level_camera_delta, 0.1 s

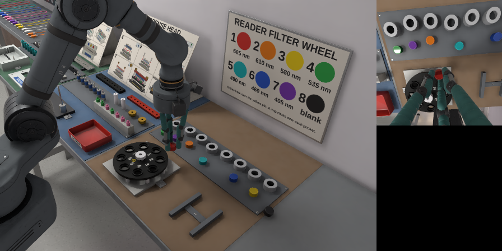R -29 630 780, 1 100 1, 99 -1 -17, 23. Base. Camera 705, 2 59 81, 100 -3 0

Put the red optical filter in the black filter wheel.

R465502510500491501492 B500500500
